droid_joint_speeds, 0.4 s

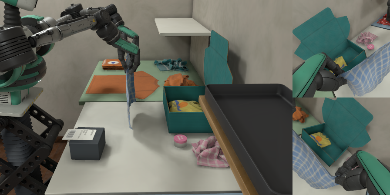R joints 125 55 -101 116 85 -65 53, 494 -113 1104, -1 9 -100, 97 25 2, 0, tips 15 38 125, 21 51 126, 5 50 126, -13 47 122, -28 48 109. L joints 123 60 -101 117 87 -59 51, 495 119 1102, -1 -21 -98, -96 26 -5, 0, tips 15 -42 125, 22 -51 126, 8 -49 125, -12 -47 122, -28 -49 109. Torso joints 256. Base. Camera 518 -1116 1418, 4 92 -40, 100 -4 0

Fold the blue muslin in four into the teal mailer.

[0.11, -0.11, -0.05, 0.23, -0.09, -0.08, 0.42, 1.00, 0.000, 0.000, 0.000, 0.000, 0.000, 0.000, 0.000, 0.000, 0.000, 0.000, 0.000, 0.000, 0.000, 0.000, 0.000, 0.14, 0.29, -0.08, 0.27, 0.01, -0.11, 0.03, 1.00, 0.000, 0.000, 0.000, 0.000, 0.000, 0.000, 0.000, 0.000, 0.000, 0.000, 0.000, 0.000, 0.000, 0.000, 0.000, 0.001, 0.000, 0.000, 0.000]
